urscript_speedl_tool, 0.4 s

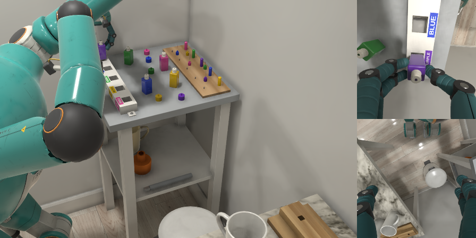R -202 605 821, 0 100 0, 0 0 100, 126, tips 0 -75 146, 12 74 147, -12 74 147. L -271 758 1442, 0 100 -1, -90 0 -43, 23, tips 0 21 145, 12 -20 146, -12 -20 146. Base. Camera 847, 1 60 80, 100 -2 0

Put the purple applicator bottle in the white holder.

speedl(in_tool([0.000, 0.000, 0.000, 0.00, 0.00, 0.00]), a=5) # right
rq_move(0) # right
set_thumb([0.000, 0.000, 0.000]) # right
set_index([0.000, 0.000, 0.000]) # right
set_middle([0.000, 0.000, 0.000]) # right
speedl(in_tool([0.000, 0.000, 0.023, 0.00, 0.00, 0.00]), a=5) # left
rq_move(238) # left
set_thumb([0.000, 0.000, 0.000]) # left
set_index([0.000, 0.000, 0.000]) # left
set_middle([0.000, 0.000, 0.000]) # left
set_base([0.000, 0.000, 0.000])
